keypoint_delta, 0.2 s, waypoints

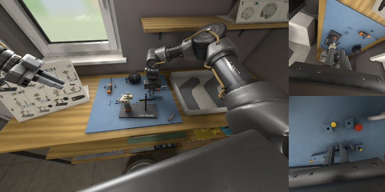R 53 535 481, 1 100 -1, 99 -1 11, 16. L -349 272 295, 54 83 16, -28 0 96, 18. Base. Head -16 50. Camera 1399, 0 76 65, 100 0 0

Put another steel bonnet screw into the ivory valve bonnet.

R500505499498499502498500502 L500500499 B500500500
